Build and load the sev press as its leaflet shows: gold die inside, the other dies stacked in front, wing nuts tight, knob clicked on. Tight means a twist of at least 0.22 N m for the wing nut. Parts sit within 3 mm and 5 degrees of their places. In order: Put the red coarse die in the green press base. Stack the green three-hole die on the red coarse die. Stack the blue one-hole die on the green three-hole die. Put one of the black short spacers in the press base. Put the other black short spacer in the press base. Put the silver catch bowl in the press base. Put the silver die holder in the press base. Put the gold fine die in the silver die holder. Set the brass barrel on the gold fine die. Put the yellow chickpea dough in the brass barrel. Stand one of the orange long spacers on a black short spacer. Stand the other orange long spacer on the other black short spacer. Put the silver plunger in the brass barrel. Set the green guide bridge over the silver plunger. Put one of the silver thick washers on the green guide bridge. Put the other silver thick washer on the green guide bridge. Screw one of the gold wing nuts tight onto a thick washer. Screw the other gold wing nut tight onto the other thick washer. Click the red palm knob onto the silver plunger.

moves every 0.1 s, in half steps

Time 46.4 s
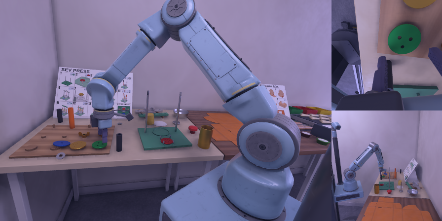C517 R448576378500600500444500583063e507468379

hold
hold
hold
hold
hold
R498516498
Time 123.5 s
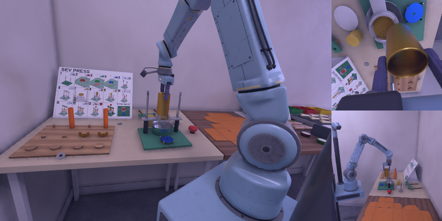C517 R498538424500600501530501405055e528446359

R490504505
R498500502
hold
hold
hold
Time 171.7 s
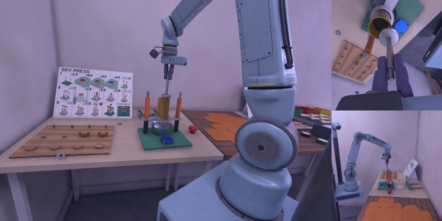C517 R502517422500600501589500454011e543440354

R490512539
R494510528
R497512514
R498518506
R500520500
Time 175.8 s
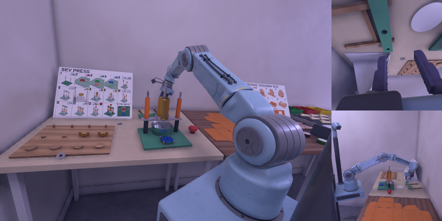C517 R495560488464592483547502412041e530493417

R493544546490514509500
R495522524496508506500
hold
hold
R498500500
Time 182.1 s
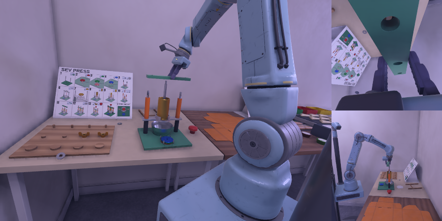C517 R505516428459590487531501405032e548441360

R481508521
R491512511
R498516504
R500520500
R500524498
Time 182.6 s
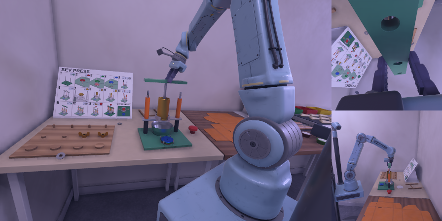C517 R502521430458590487531501405032e545443364

R502526500
R502530500
R502532500
R500528500
R502520500
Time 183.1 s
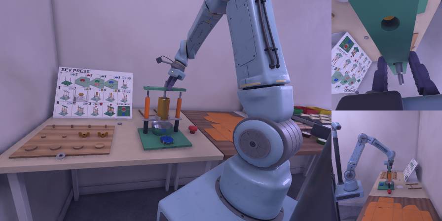C517 R502529431458590487531501405032e543444368

R502518500
R502522498
R500526500
R500522500
R502512500
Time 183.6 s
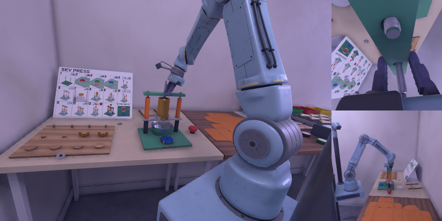C517 R502535430458590487531501405032e541445370

hold
hold
hold
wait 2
R500504500
R500512500
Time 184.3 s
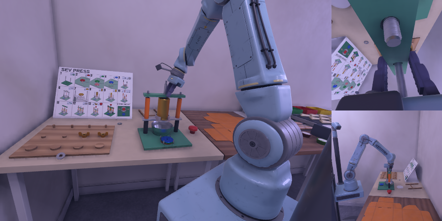C517 R502537430458590487531501405032e541446371

R502510500
hold
hold
hold
R500500500500500500510
R500500500500500500507
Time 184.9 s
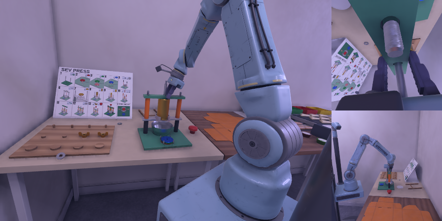C517 R503538430458590487531501405035e541446372

hold
hold
hold
hold
R500486500
R498472502
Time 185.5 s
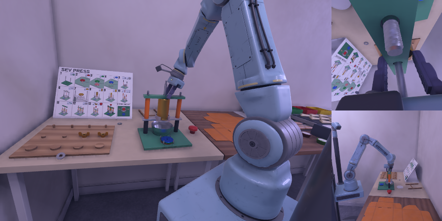C517 R503537430458590487531501405039e541446371

R494466500
R488468497500500498500
R472466494502500494500
R453464489503502490496
R431466486503504484500
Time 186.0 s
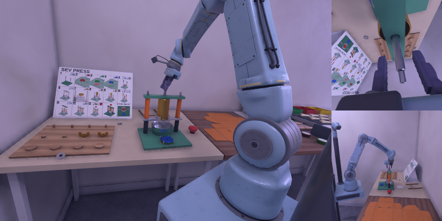C517 R497528429462592489531501405037e540444366

R415474487505504478500
R401496494506504472500
R400518502508506469500
R404542511508506467500
R411562521508504469500
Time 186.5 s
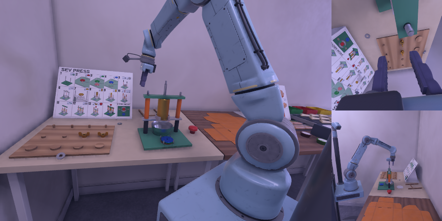C517 R472528428486599496526499403035e521451366

R426580532507504476500
R442590539505504484500
R452596543503502490500
R456600545
R459602546502500500500
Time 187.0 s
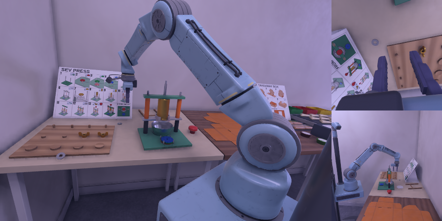C517 R455552438502600500523499403035e500472377

R459602548
R458596542500500502500
R462588538
R472568532500500504500
R479546523
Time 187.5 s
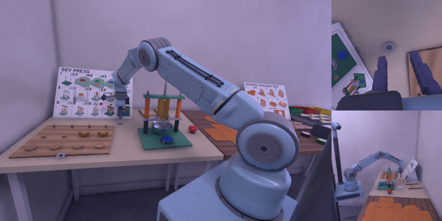C517 R445575448502600500523500403035e490496389

R489524513
R494512506
hold
hold
hold
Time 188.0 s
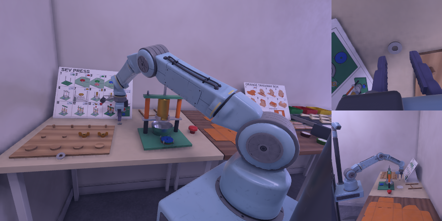C517 R443580450500600500523500403035e490500390

R500516500
R500530500
R500534500
R500526498
R500516496
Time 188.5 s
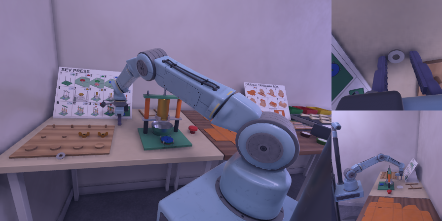C517 R443587450500600500523500403035e489503391

hold
hold
hold
R500500500500500500483
hold
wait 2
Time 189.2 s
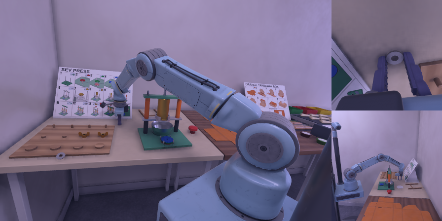C517 R443587450500600500523500403025e488503391

hold
hold
hold
R500500500500500500490
hold
hold
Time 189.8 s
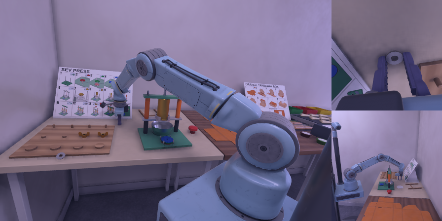C517 R443587450500600500523500403025e488503391

hold
hold
R502476498
R506448496
R516420491500498500500
R525406487
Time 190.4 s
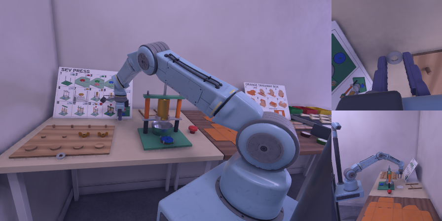C517 R444579449500600501523501403025e490495389

R533394480500498500500
R539392478500496500500
R543394476
R547396473500496498500
R552398469500496498500
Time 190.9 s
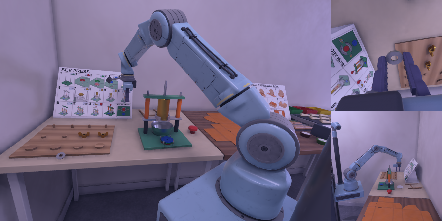C517 R455548443500600501527501404025e501473379

R558404467498496500500
R568414460498496500500
R578426454498496498500
R581450449500496498500
R581472449
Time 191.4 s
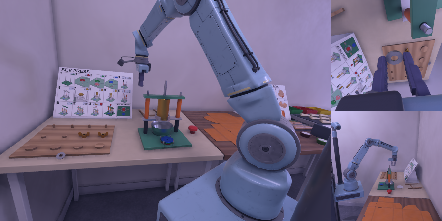C517 R472528433500600500530500405025e517453366

R564492458498498500500
R542506472
R521512485500500498500
R510506493
R502502498
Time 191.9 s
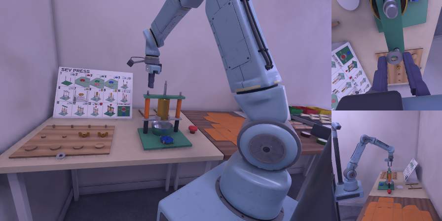C517 R484528425500600500531500405025e525447360

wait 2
R500500500
R500502498
R492508492
R483514485
R487518487
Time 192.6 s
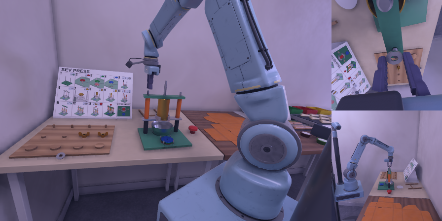C517 R483529423500600500531500405025e524448360

R496518494
R498518500
R500520500
R500522500
R500520500
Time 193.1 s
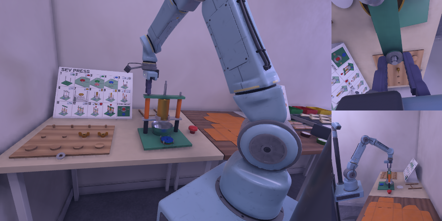C517 R482535423500600500531500405025e522449361

R500512500
hold
hold
hold
R502500502498500500510
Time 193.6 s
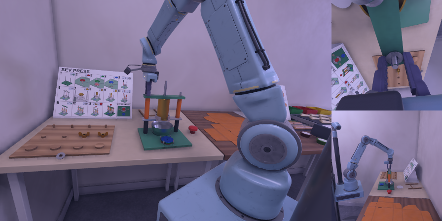C517 R482536423500600500531500405025e522449361

R502500502498500500508
hold
hold
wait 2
R498488502
R498472502
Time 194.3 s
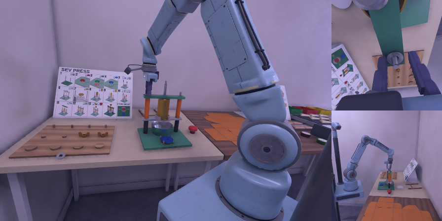C517 R482535423500600499531499405033e522449361

R498460500
R494460498
R481468489502498500500
R465480476502496500503
R444500459504488502500
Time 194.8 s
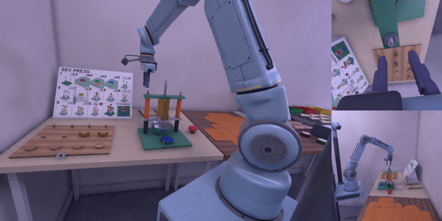C517 R478526420500600500532500405033e523448358

R429520448506478502500
R423538440510466501500
R422552436516454501500
R428562436520444499500
R432566436522438497500
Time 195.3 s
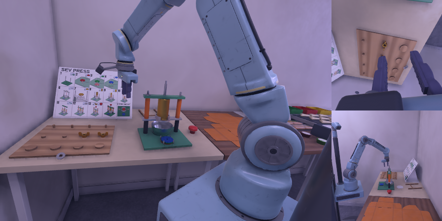C517 R458537405497599512563511423036e515450352

R434568438524434495500
R435566440526432493500
R434564438525432489500
R432564438525434487500
R430564436523440485500
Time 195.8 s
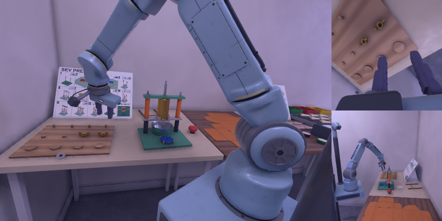C517 R440555388493595531596515478036e502457342

R428560436523446485500
R426560436521454485500e439556453
R428560436517462487500e442560457
R433560440512472491500
R439554445508482494500
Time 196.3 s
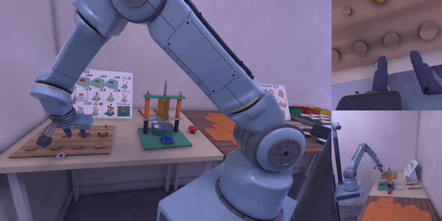C517 R422570372490590543598503518036e485473330

R454544459
R470532474502498500500
R485516485
R492508492
hold
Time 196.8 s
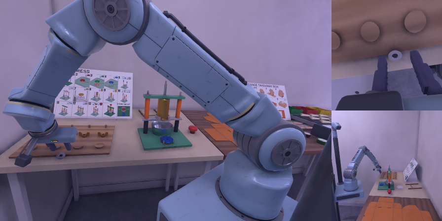C517 R413579363489589545597500523036e479481325

hold
hold
R500514496500500500497
R500528492
R500532496
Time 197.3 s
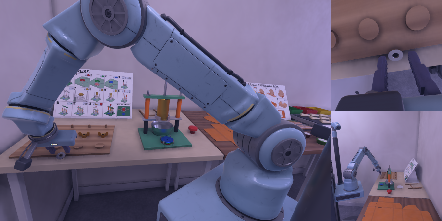C517 R413582362489589545597500523033e478483325

R500524502
R502516504
R502506502
hold
hold
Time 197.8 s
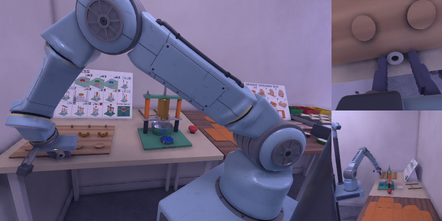C517 R413585363489589545597500523033e477485325

R500498500500500500486
hold
hold
hold
R500500500500500498492
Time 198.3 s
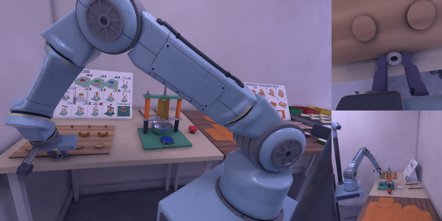C517 R413585363489589545597500523023e477485325

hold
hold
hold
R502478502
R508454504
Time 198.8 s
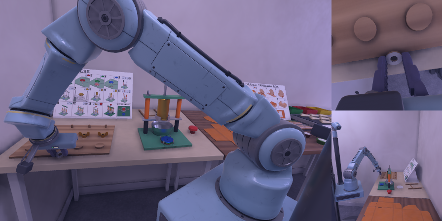C517 R413584363490589545597499523023e477484325

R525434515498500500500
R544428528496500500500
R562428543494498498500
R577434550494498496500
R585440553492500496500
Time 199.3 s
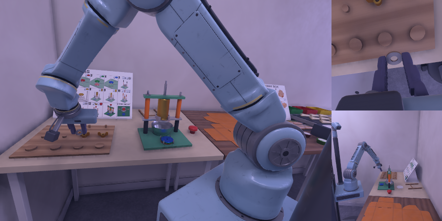C517 R429564373490591541597500524024e491466332

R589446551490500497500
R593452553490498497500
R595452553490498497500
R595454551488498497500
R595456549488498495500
